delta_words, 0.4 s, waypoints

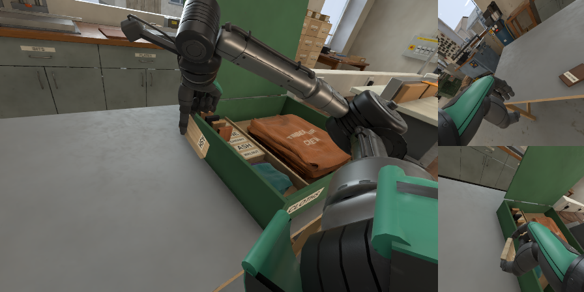R -28 221 402, -5 100 0, 17 1 98, 32, tips 15 14 124, 16 78 125, 6 45 63, -10 43 56, -22 41 51. L -508 243 -324, -12 99 6, 85 13 -51, 35, tips 15 -22 124, 21 -72 125, 4 -71 125, -13 -72 122, -28 -74 109. Base. Head -52 26. Camera 1215, 11 56 82, 98 -19 0

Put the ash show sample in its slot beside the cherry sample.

R right 33 up 29 away 55 tipaway 7 cw 21 tipleft 19 close 15t503527495i502473494r500500500l500500500 L right 0 open 1t500500500i500500500m500501500r500500500l500500500 B500500500
